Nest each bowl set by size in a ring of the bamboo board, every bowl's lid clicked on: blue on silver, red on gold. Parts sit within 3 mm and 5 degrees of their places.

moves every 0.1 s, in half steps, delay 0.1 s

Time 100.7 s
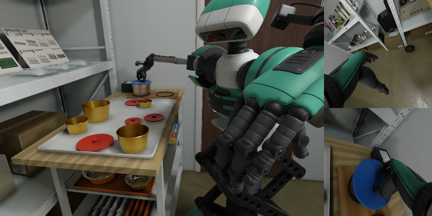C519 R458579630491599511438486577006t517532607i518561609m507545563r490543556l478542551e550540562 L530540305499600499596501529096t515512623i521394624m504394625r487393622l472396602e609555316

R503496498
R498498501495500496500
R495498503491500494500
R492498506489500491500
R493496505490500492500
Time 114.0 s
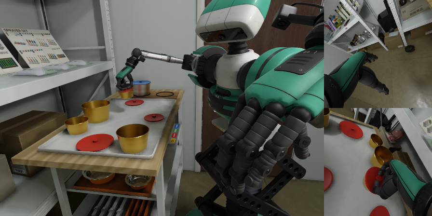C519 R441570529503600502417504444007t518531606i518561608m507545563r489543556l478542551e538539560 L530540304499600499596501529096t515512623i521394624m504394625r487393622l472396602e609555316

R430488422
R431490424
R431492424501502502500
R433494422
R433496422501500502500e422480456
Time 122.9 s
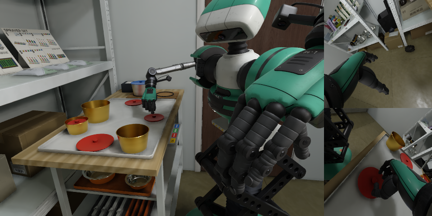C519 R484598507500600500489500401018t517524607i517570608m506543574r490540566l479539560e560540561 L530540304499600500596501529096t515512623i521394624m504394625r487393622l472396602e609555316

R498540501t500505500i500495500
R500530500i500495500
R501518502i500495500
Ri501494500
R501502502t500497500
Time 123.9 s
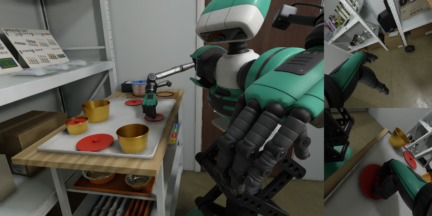C519 R484605507500600500489500401008t517529606i518561607m506543573r490540565l479539559e559539561 L530540305499600500596501529096t515512623i521394624m504394625r487393622l472396602e609555316

R478428493501514502500t500506498i501492497m500500497r500500497e499508498
R461416485503520501500t500506498m500500497r500500497l501501497
R438422477502524499500m500500497
R420434472500526500500m500500497r500500497l500500498
R407450467500526500500m500500497r500501497l500500498
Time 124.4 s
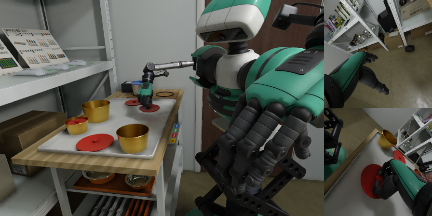C519 R474587504500600500474500403006t518531606i518561608m507543568r490540560l479540554e551539562 L530540304499600500596501529096t515512623i521394624m504394625r487393622l472396602e609555316

R403460464500526500500
R400470464501526502500m500500497r500501498l500501498
R400476464501526502500
R399482465501526502500
R399488465501526502500m500501499r500501499l500501499
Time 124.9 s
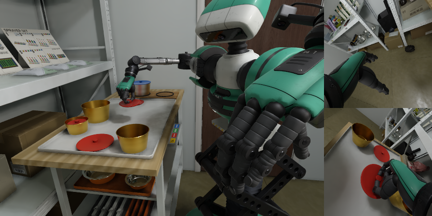C519 R450578495501600500453500412006t518531606i518561608m507543564r490541557l478541552e528536558 L530540305499600499596501529096t515512623i521394624m504394625r487393622l472396602e609555316

R396490464502526503500
R395492463502526503500e419490459
R398496463501526502500m500501499r499501499e421486452
R396496464501526502500
R396502464502526503500
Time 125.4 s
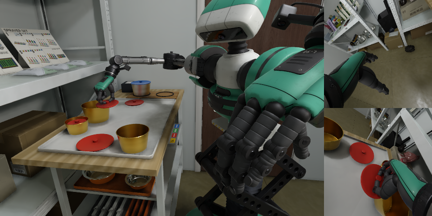C519 R423575486501600500434500425007t518531606i518561608m506545563r490542556l478541551e506534546 L530540304499600499596501529096t515512623i521394624m504394625r487393622l472396602e609554316

R396502464502524503500
R397506466502524503500
R403508467502524503500e437492422
R422514474502522503500e455494434
R445516484502516503500
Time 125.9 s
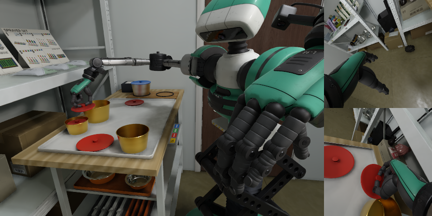C519 R398577476501600500420501440007t518531606i518561608m506545562r489542556l478541551e490533527 L530540305499600499596501529096t515512623i521394624m504394625r487393622l472396602e609555316

R472514495
hold
R499500503
hold
hold
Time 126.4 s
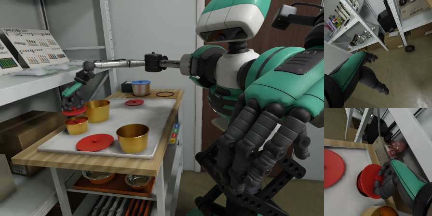C519 R392579475500600500417500444007t518531606i518561608m506545562r489542556l478541551e488533524 L530540305499600499596501529096t515512623i521394624m504394625r487393622l472396602e609555316

hold
R498514501t500508496i503487493m500500501r500501500
R498530501t500510495i503486492
R498546501t500512495i503485492
R500550500
R500542500
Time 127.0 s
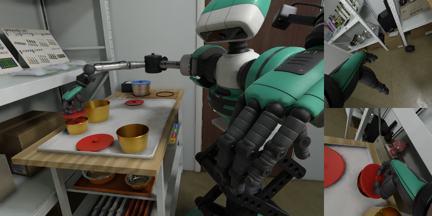C519 R392585475500600501417500444006t516531606i527559608m506545563r490543556l478542551e488536524 L530540304499600500596501529096t515512623i521394624m504394625r487393622l472396602e609555316

R501530502t504510495i492490494m500500499
R501524502t505506497i492493496
R501526502t505503498i494493495
R501532502t504505497
R499542503t503506496i500490495
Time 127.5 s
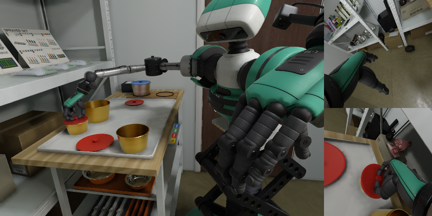C519 R392591475499600500417499444007t516532607i520561608m506545562r490543556l478542551e488539524 L531540304499600500596501529096t515512623i521394624m504394625r487393622l472396602e609554316

R499542503t502508496i500489496
Rt503510496i501488496
Rt503511495i502487495
Rt503513494i502485494
R499532503
R499500503e499488498
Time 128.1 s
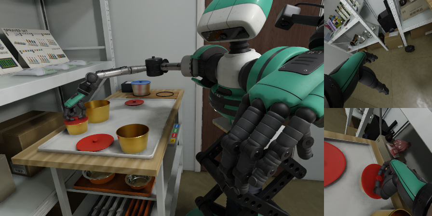C519 R392592475498600499417497444007t515531606i518561607m506545562r490543556l478542551e488539524 L531540304499600500596501529096t515512623i521394624m504394625r487393622l472396602e610555316

R501466502504500495500e501474502
R510436493503498498500
R528418484500494500500
R552424470500490500500
R567436464500490500500
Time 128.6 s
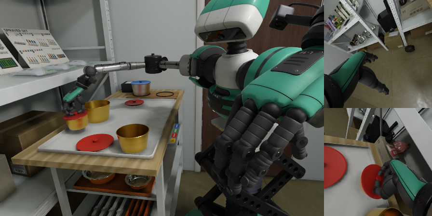C519 R396580473500600500419500442007t517531606i518561609m506545562r490543556l478542551e490533527 L530540305499600499596501529096t515512623i521394624m504394625r487393622l472396602e609554316

R576452455500490500500
R579466453502490499500
R583474451501488497500
R587478450499488498500e516490520
R587482450499490498500e519486521
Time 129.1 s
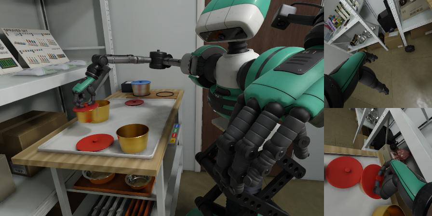C519 R415571461499600501425500434007t517531607i518561609m506545562r490543556l478542551e495530535 L530540305499600500596501529096t515512623i521394624m504394625r487393622l472396602e609554316

R588486448499490498500
R586488449499488498500
R587494450499488498500
R587494450500490500500i503485491
R586496449502490499500
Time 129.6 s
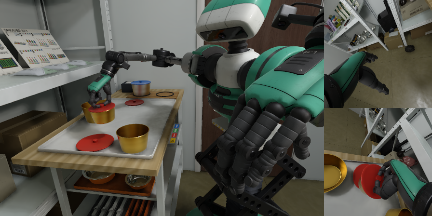C519 R438568448499600500431499427007t517531607i518561609m506545562r490543556l478542551e498529538 L530540304499600500596501529096t515512623i521394624m504394625r487393622l472396602e610554316

R588498448502488499500
R586498449499488498500
R584498453499490498500e492488488
R576498458500492500500t501512494
R560498467500492500500
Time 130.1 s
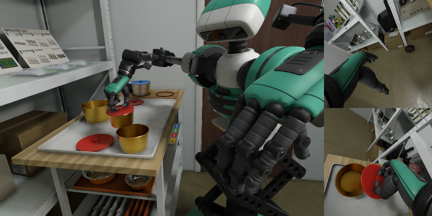C519 R459568435499600500438500421007t517531607i518561609m506545562r490543556l478542551e496527536 L530540305499600499596501529096t515512623i521394624m504394625r487393622l472396602e609555316

R541498475
R521498488
hold
hold
hold
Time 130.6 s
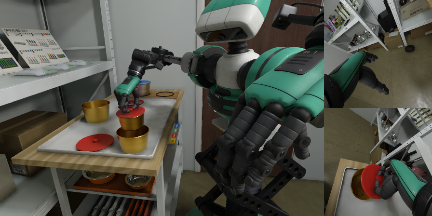C519 R467568431499600500440500420007t517531607i518561609m506545562r490543556l478542551e495527534 L530540304499600500596501529096t515512623i521394624m504394625r487393622l472396602e609555316

hold
hold
R501520497
R501542494
R501564494
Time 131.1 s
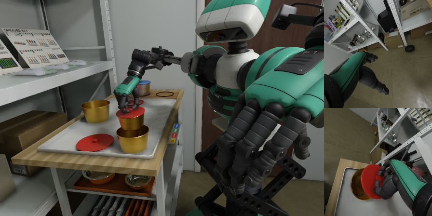C519 R467571431500600500440500420007t517531607i518561609m506545562r490543556l478542551e495528534 L530540304499600500596501529096t515512623i521394624m504394625r487393622l472396602e609555316

R501570497
R502568499e497518499
R501556502
R501538502
R501526502t500512495i503485490
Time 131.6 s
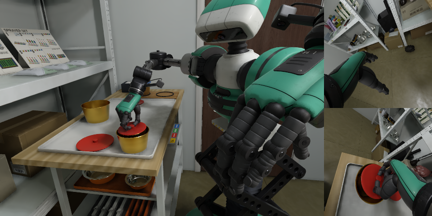C519 R467587430500600500441500420007t517531607i518561609m506545562r490543556l478542551e494533534 L530540304499600500596501529096t515512623i521394624m504394625r487393622l472396602e609555316

R500512500
R500504500
hold
hold
hold
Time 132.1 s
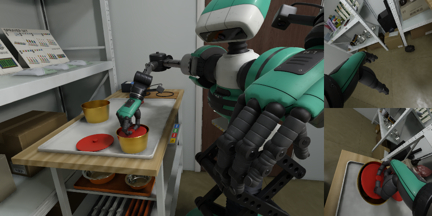C519 R467590430499600500440500420006t514532607i521561608m506545562r490543556l478542551e494534534 L530540304499600500596501529096t515512623i521394624m504394625r487393622l472396602e609555316

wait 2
R502500503t503512494
R503502505t503509496i500487492
R502506503t501503499i500496498
R501506502t499500500i500501500
Rt499499499
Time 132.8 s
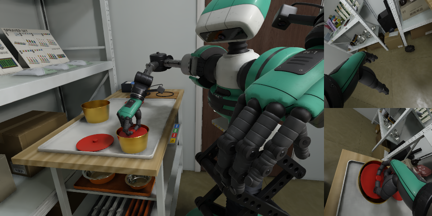C519 R467590431499600500440500420007t515531608i522561608m506545562r490543556l478542551e495534534 L530540305499600500596501529096t515512623i521394624m504394625r487393622l472396602e609555316

Rt500498499i500502500
Rt500497499i500502500
R498500501t500494501i499507500m500499502r500499501l500499501
R498488501t501495500i497508501m500499506r500500503
R500474500t502499500i496507501r500499504l501498505
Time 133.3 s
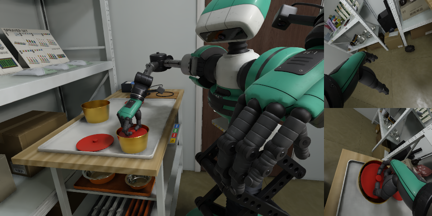C519 R467590431499600500440500420016t514525607i520568608m506544565r490542557l478541552e495534534 L530540304499600500596501529096t515512623i521394624m504394625r487393622l472396602e609555316

R502454499t502501499i497502500m500500506r501497505l501499504
R500442500i499499499m500500506r500497504
R500444500t501500500r500498504l500500504
R500458500t501500500m500500503r500500502
R500478500r500500502l501499502
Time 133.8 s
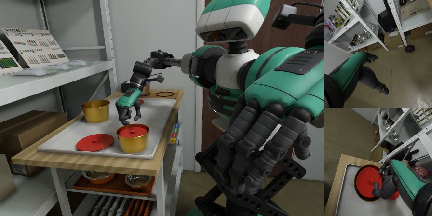C519 R467578431499600500440500420016t517525606i518569607m506544573r490539564l478539558e495531535 L530540304499600500596501529096t515512623i521394624m504394625r487393622l472396602e609555316

R500492500i499499500l501500501
Rr500501501
Rr500501501l500500501
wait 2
R498500526e518496519
R493500551500502500500
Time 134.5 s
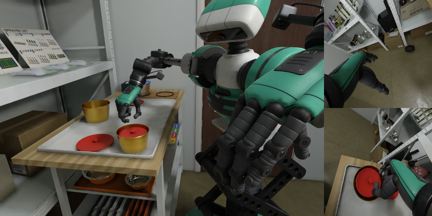C519 R467577431499600500441500420015t517526606i517568608m506544574r490540566l479539560e496530536 L530540304499600500596501529096t515512623i521394624m504394625r487393622l472396602e609555316

R492498566499504498500
R493500568499504498500
R491500569500504500500
R491500572500504500500
R488500586500506500500
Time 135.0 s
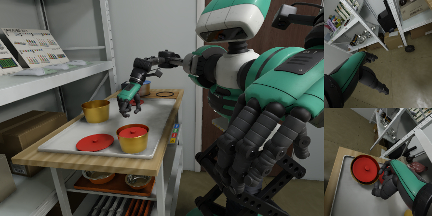C519 R465577448499600500438499422015t517526606i517568608m506544574r490540566l479539560e510533548 L530540305499600500596501529096t515512623i521394624m504394625r487393622l472396602e609555316

R486500604500506500500
R486500614500508500500
R485502617501508497500
R487502616501506497500
R484502615500506500500e578518522
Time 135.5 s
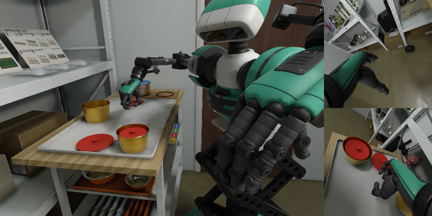C519 R461578475499600499433499426015t517526606i517568608m506544574r490540566l479539560e532537559 L530540305499600500596501529096t515512623i521394624m504394625r487393622l472396602e609555316

R484502615500508500500e569520516
R484504615500508500500e562520509
R484504615500506500500
R487508616502506499500
R484506615502508499500
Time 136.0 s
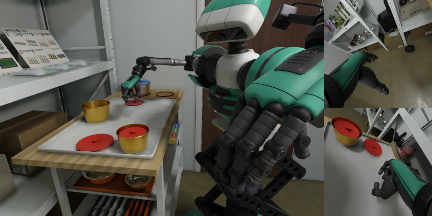C519 R457579505499600499429499430015t517526606i517568608m506544574r490540566l479539560e548541561 L530540305499600500596501529096t515512623i521394624m504394625r487393622l472396602e609555316

R484506615500508500500e527510501
R484508615500508500500e519512499
R484510615500508500500e514508500
R486512614500508500500e503504501
R486510614500506500500e496502501
